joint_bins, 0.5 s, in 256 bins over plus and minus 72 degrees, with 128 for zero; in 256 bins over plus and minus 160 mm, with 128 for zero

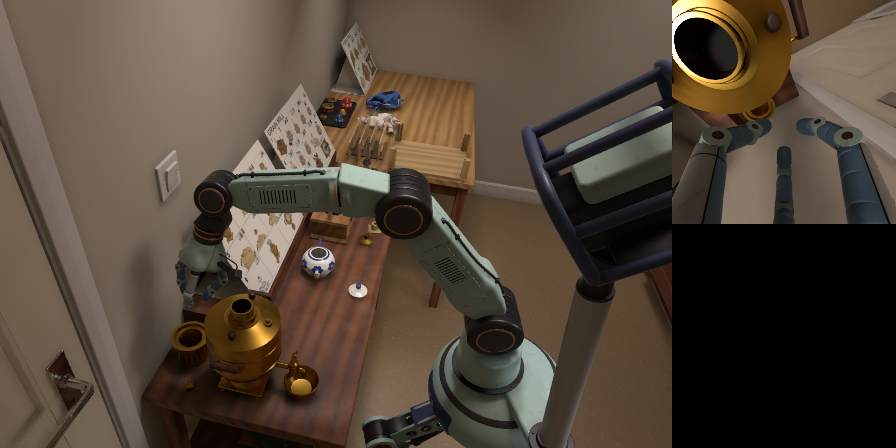R joints 16 22 66 14 67 -33, 601 -115 271, 28 10 -95, 93 22 30, 34, tips 0 -25 147, 21 13 146, -21 13 146. Torso joints 144. Base. Camera 474 652 1039, -17 -78 -61, -98 17 6

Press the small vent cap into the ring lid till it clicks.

121 139 114 115 131 175 58 128 128 128 127 127 128 129 127 128 128 128 128 128
